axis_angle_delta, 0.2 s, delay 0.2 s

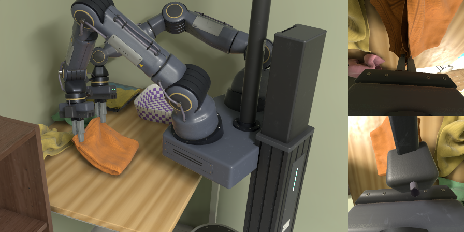R 446 210 99, -30 26 -92, 92 33 -21, 5. L 398 347 99, -29 21 -94, -92 -33 21, 5. Base. Camera -640 1093 866, 57 -67 -48, -75 -66 3

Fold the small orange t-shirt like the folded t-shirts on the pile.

right position: 0.2 0.0 -0.1; gripper: 0.4
left position: 0.0 0.0 0.0; rotation: 0.53 -0.84 0.09 0.1; gripper: 0.2
base: 0.0 0.0 0.0
